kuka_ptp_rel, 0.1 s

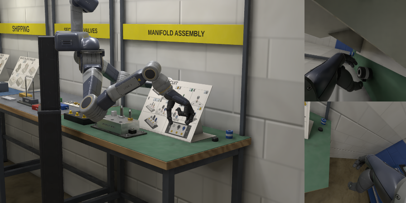R joints 89 60 -47 80 63 -87 -24, 403 -588 177, 0 0 -100, 99 -10 0, 49, tips 15 15 124, 24 79 125, 6 79 125, -10 40 66, -21 39 60. L joints 24 60 -75 59 98 -40 -90, 645 2 61, 53 -20 -83, 5 98 -20, 56, tips 15 -11 125, 24 -82 125, 7 -82 126, -10 -41 66, -21 -39 60. Torso joints 663. Base. Camera -64 -2214 571, 21 96 -18, 98 -21 0

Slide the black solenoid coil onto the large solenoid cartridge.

R: PTP_REL {A1 0.02, A2 -0.01, A3 0.00, A4 0.05, A5 0.00, A6 -0.02, A7 0.02}
L: PTP_REL {A1 -0.44, A2 -0.68, A3 0.34, A4 -0.78, A5 0.10, A6 0.34, A7 -1.18}
L: GRIP(56.2)
